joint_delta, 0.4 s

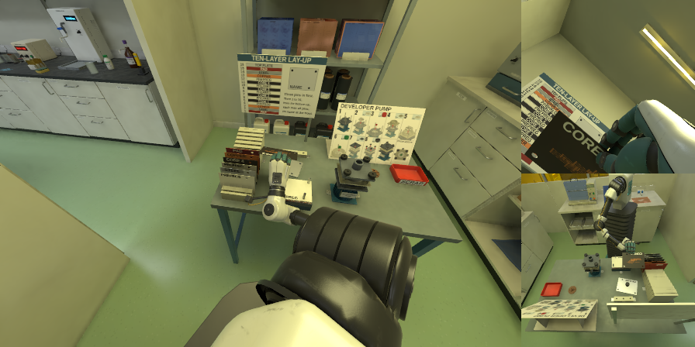R joints -22 39 87 -90 -77 122, 340 -559 211, 44 -88 -15, 14 -9 99, 0, tips 16 42 124, 21 53 126, 4 52 124, -12 51 121, -27 50 109. Torso joints 441. Base. Head -52 46. Camera 40 -69 706, 43 -54 -72, -78 -62 0

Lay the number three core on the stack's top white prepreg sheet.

R420451433351377640500t504534480i498477488m501492496r500498499l499501501
